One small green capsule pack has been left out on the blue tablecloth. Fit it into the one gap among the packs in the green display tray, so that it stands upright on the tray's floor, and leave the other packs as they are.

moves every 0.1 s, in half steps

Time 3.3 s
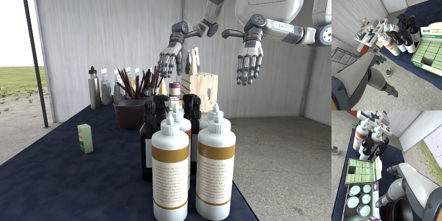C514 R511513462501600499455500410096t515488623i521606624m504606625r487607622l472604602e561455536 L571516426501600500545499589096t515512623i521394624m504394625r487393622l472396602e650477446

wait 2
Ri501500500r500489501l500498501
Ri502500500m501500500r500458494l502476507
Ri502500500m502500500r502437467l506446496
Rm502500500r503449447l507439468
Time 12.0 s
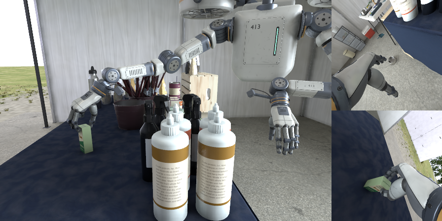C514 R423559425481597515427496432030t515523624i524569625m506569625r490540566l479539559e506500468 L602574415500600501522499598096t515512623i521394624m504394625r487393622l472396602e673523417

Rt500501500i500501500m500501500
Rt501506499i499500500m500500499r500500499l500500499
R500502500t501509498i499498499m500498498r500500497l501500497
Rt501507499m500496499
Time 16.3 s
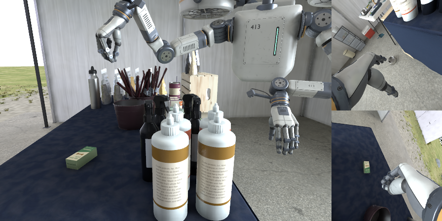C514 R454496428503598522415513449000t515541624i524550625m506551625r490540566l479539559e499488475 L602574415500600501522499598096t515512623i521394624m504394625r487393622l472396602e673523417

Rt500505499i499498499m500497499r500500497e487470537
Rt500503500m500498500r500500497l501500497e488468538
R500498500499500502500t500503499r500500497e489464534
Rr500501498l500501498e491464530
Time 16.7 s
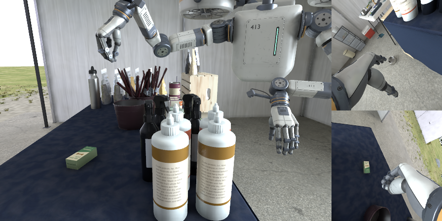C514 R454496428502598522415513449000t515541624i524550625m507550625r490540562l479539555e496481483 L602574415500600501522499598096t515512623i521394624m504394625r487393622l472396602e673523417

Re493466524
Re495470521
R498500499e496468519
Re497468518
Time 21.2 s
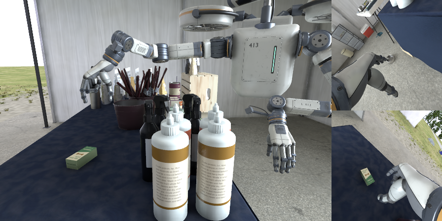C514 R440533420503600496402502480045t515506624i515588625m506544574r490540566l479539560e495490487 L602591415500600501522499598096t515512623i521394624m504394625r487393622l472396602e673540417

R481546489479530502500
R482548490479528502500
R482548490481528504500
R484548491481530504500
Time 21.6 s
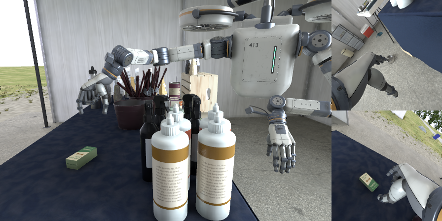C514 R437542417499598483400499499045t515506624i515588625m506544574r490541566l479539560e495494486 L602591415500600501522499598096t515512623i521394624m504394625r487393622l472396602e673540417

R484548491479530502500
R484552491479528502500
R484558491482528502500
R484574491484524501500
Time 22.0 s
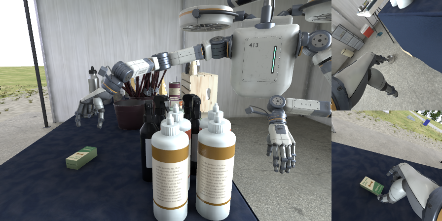C514 R433554415493595469402499521045t515506624i515588625m506544574r490541566l479539560e496500483 L602591415500600501522499598096t515512623i521394624m504394625r487393622l472396602e673540417

R486578493487518501500
R492566494493510503500e508522474
R495542497
R498520499
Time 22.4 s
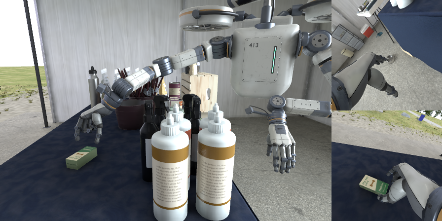C514 R430568413489593464404499529045t515506624i515588625m506544574r490541566l479539560e498505478 L602591415500600501522499598096t515512623i521394624m504394625r487393622l472396602e673540417

R500510500
hold
hold
hold
R500514500499502497500t500508500i500494500
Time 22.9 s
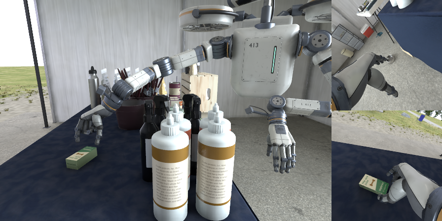C514 R430568413489593464404499529045t515506624i515588625m506544574r490541566l479539560e498506477 L602591415500600501522499598096t515512623i521394624m504394625r487393622l472396602e673540417

R501532503t500511500
R502540501t500505500i500494500
R501540503t500503500i500495500
R501534498t500498500i500499500
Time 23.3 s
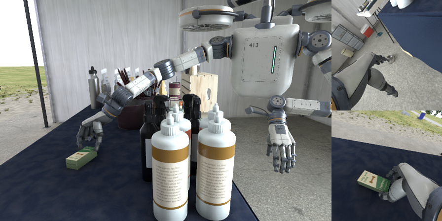C514 R431576414489593464404500529034t515514624i515581625m506544574r490541566l479539560e500509474 L602591415500600501522499598096t515512623i521394624m504394625r487393622l472396602e673540417

R500526500t500504500i500495500m500500499r500500499l500500499
R500514500t500503500i500497500m501500500r499500500l501500500
Ri500496500r500500499
Rt500499500i499500500r500499500
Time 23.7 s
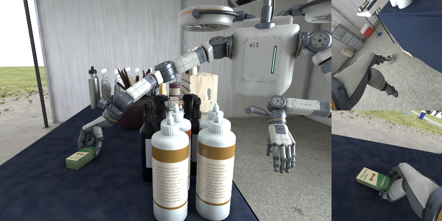C514 R431579414489593464404500529029t515516624i515576625m507543574r490541566l479539560e501511472 L602591415500600501522499598096t515512623i521394624m504394625r487393622l472396602e673540417

Rt500504500i500496500m500500499r500500499l500500499
Rt500508499i501492499m500500497r500500497l500500497
Rt499504500i500496500m499500500r500500501l499500500
Rt500501500i500499500r500500501l500500501
Rt500505499i500495499m499500500r500500501l500500501
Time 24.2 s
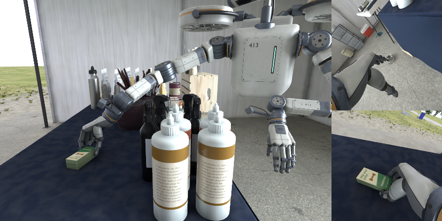C514 R431579414489593464404500530026t515518624i515574625m506543574r490540566l478539559e501511472 L602591415500600501522499598096t515512623i521394624m504394625r487393622l472396602e673540417

Rt501508499i501491499m500500497r500500497l501501497
Ri501492499
Rt501509499i501491499m501500497r500500497
Rm500500497r500500497l500500498
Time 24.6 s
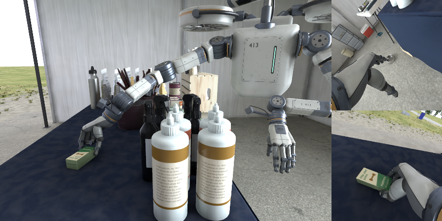C514 R431579414489593464404500530024t515519624i515573625m506543570r490540563l479540556e501511472 L602591415500600501522499598096t515512623i521394624m504394625r487393622l472396602e673540417

Rm500500497l500500498
Rm500500497r500500497l500500498
R501500503m500500497r500500497l500501498
R501496513500494500500
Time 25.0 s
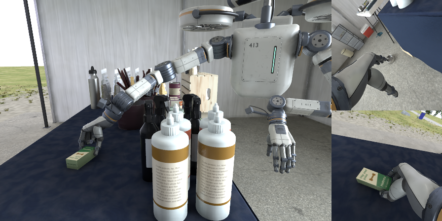C514 R431579414489593464404500530024t515519624i515573625m506544566r490540559l479540554e501511473 L602591415500600501522499598096t515512623i521394624m504394625r487393622l472396602e673540417

R502492526500490500500m500500497r500501498l500501498
R500494532500484500500
R500498532498478499500
R500498532498476499500m500501499r499501499l500501499
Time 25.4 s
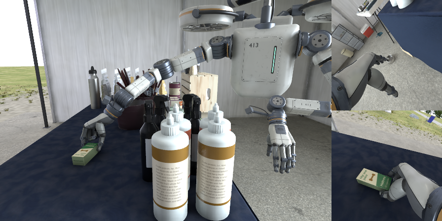C514 R431578420494593463402501518024t515519624i515573625m506544564r490541557l478541552e499509482 L602591415500600501522499598096t515512623i521394624m504394625r487393622l472396602e673540417

R501498530500478500500
R501500530500478500500
R501502530500476500500r500502499
R503502531501476498500
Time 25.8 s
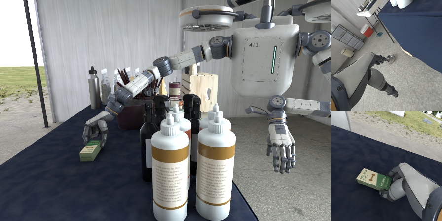C514 R432579427501593462400501499025t515519624i515573625m506544563r490542556l478542551e498506490 L602591415500600501522499598096t515512623i521394624m504394625r487393622l472396602e673540417

R503500531501476498500
R501500530500476500500
R500500532500478500500
R503504531500482500500
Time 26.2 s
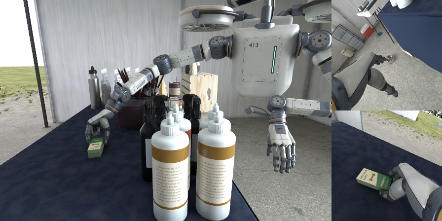C514 R432579434508593463402501482025t515519624i515573625m506544563r490543556l478542551e498503495 L602591415500600501522499598096t515512623i521394624m504394625r487393622l472396602e673540417

R502508528500486500500t501506499i500494499
R502506518500492500500t500502500i500498500
Rt500499500i500501500
Rt500497500i501503500
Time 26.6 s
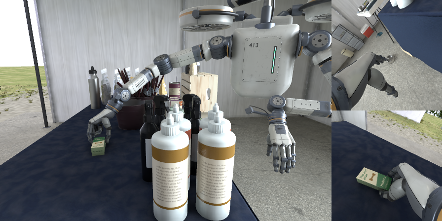C514 R432579437509593463403501478027t515518624i515575626m506544563r490543556l478542551e498503498 L602591415500600501522499598096t515512623i521394624m504394625r487393622l472396602e673540417

Rt500495500i500505500
hold
Rt500498500m500499504r500499502l500499501
Rm500499507r500498506l501498505
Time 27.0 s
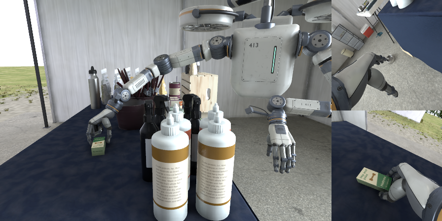C514 R433580437509593463403501478033t515514624i515579626m506544564r490543556l478542551e498503497 L602591415500600501522499598096t515512623i521394624m504394625r487393622l472396602e673540417

R499500497t500495500i500505500m500498507r500499504l500499503
R502496487506500502500i500506500m500500506r500497504l501498505
R506490477512500504500t500495500m500501504r500498504l500500503
R508488471519500504500m500501503
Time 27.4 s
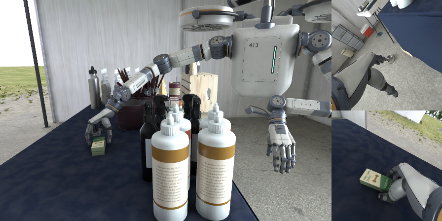C514 R433578434508595469403501478040t515509624i515584626m506544573r490539563l478540557e498503496 L602591415500600501522499598096t515512623i521394624m504394625r487393622l472396602e673540417

R505488472524500504500l500500502
R505490472524500507500m500500501r500500502
R507494473524500507500
R507496473525500505500r500501501
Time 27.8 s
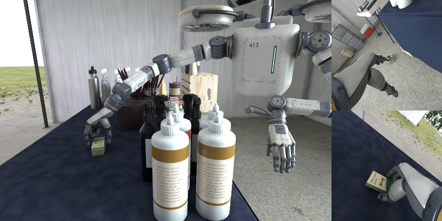C514 R434577429504599487403501478041t515508624i515585626m506544574r490539565l478540559e497503490 L602591415500600500522499598096t515512623i521394624m504394625r487393622l472396602e673540417

R504498473524500504500r500501501l501499501
R505502472524500504500e502502448
R507506473524500507500
R507506473524500507500
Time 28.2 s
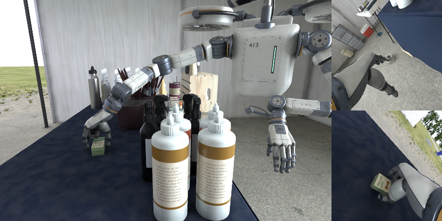C514 R435577424500600503402501478041t515508624i515585626m506544574r490540566l479539560e498504479 L602591415500600501522499598096t515512623i521394624m504394625r487393622l472396602e673540417

R508510471524500504500
R507514469518500503500
R507516469510500502500
R505512479
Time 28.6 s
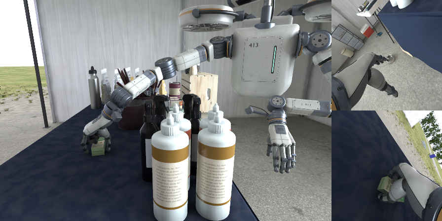C514 R437580417497599517402501478041t515508624i515585626m506544574r490540566l479539560e501507466 L602591415500600501522499598096t515512623i521394624m504394625r487393622l472396602e673540417

R502506490
hold
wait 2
R500500500500498500500t500505500i500496500
hold
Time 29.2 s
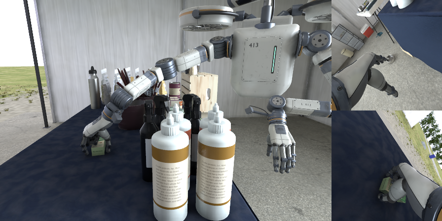C514 R437580417497599517403501477040t515509624i515584626m506544574r490540566l479539560e502507464 L602591415500600501522499598096t515512623i521394624m504394625r487393622l472396602e673540417

R500498500500498500500i500496500
R502498501499498502500t500504500i500495500
R502498501
R500498500502498501500t500499500i500499500
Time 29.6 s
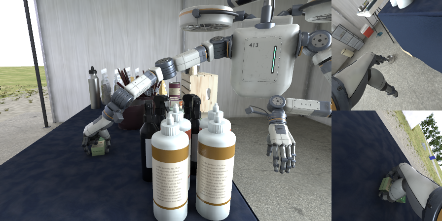C514 R437580417496599516403500476032t515514624i515578626m506544574r490540566l479539560e501507466 L602591415500600501522499598096t515512623i521394624m504394625r487393622l472396602e673540417

Rt500501500i500498500m500500499r500500499l500500499
R501500498t500502500i500499500m500500501r499500500l500501500
Rt500502500i500497500m500500499r500500499l500500499
Rt500504500i500495500m500500501r500500501l500500501
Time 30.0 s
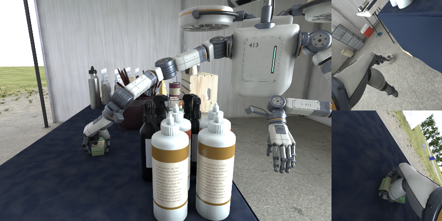C514 R437580417496598517403500475030t515516624i515576626m506544574r490540566l479539559e502507465 L602591415500600501522499598096t515512623i521394624m504394625r487393622l472396602e673540417

Rt500505500i500494500
Ri500494500
Rt500502500i500497500r500500499l500500499
Rm500500499r500500498
Ri500498499m500500498l500500498
Rr500501498
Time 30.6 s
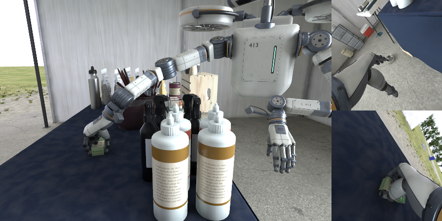C514 R437580417496598517403500475026t515517625i515573626m506544573r490540565l478539559e502507465 L602591415500600501522499598096t515512623i521394624m504394625r487393622l472396602e673540417

hold
hold
R499484504
R498468510
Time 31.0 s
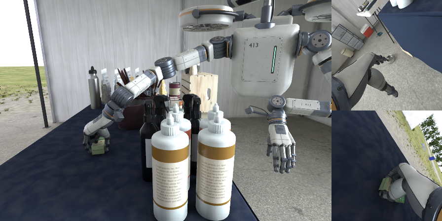C514 R437578417496598517403500475026t515517625i515573625m506543572r490541564l478539558e501506467 L602591415500600501522499598096t515512623i521394624m504394625r487393622l472396602e673540417

R494458515
R494458520
R495460525
R494460530
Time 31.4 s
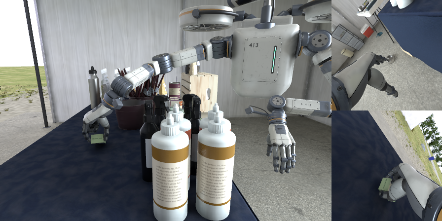C514 R436569422496598517403500475026t515517625i515573625m506543572r490541564l478539558e498502474 L602591415500600501522499598096t515512623i521394624m504394625r487393622l472396602e673540417

R493464531
R491470535498500499500
R491476535496500499500
R491482535494500498500
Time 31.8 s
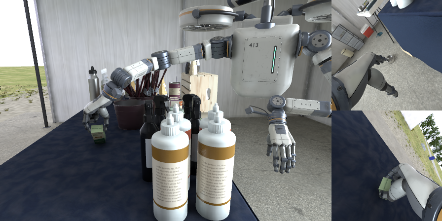C514 R434563429496599515403500475026t515517625i515573625m506543572r490541564l478539558e496498483 L602591415500600501522499598096t515512623i521394624m504394625r487393622l472396602e673540417

R492488529488500496500
R493492524485500497500
R495494521483500496500
R496496519483500496500
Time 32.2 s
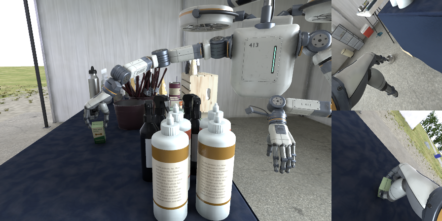C514 R433561434498600505403500475026t515517625i515573625m506543572r490541564l478539558e496496492 L602591415500600501522499598096t515512623i521394624m504394625r487393622l472396602e673540417

R496496519483500496500
R495498521485500494500
R494500520485500494500
R494500520485500497500
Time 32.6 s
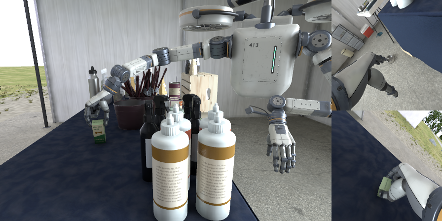C514 R432560438502600492403500476026t515517625i515573625m506543572r490541564l478539558e496494498 L602591415500600501522499598096t515512623i521394624m504394625r487393622l472396602e673540417

R495500521485500497500
R496500519483498496500
R496500519483498496500
R495502521483500496500
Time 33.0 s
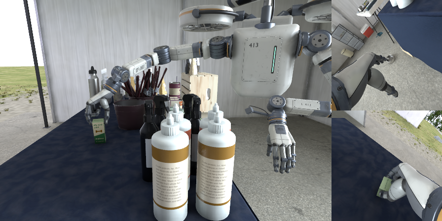C514 R431560442505598480403500475026t515517625i515573625m506543572r490541564l478539558e498492503 L602591415500600501522499598096t515512623i521394624m504394625r487393622l472396602e673540417

R494504523485500497500
R494504523490500498500
R495502514494500498500
hold
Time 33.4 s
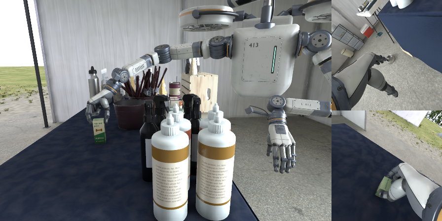C514 R430560445507596473403500475026t515517625i515573625m506543572r490541564l478539558e498490506 L602591415500600501522499598096t515512623i521394624m504394625r487393622l472396602e673540417

R500502500
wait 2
Rm500500499
Rt500501500i500499500
Rt500499500i500501500m500500501
Rt500496500i500504500m500500501
Rt500496500i500504500
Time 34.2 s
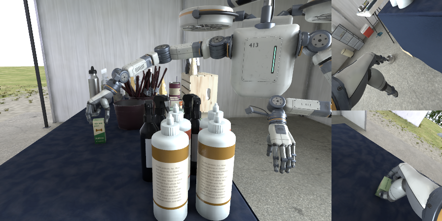C514 R430560445507596473403500475029t515516625i515574625m506543573r490541564l478539558e498490506 L602591415500600501522499598096t515512623i521394624m504394625r487393622l472396602e673540417

hold
Rt500499500i500503500m500500501r500500501l500500501
Rt500501500i500502500
Rm500500501r500500502
R501496503503502499500m500500501l501500501
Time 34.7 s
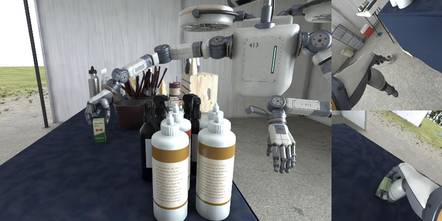C514 R430561445507596473403500475032t515514625i515579625m506543574r490541565l478539559e498490506 L602591415500600501522499598096t515512623i521394624m504394625r487393622l472396602e673540417

R499492504504504501500r500499501
R499492504504502501500
R501494503504502501500
hold
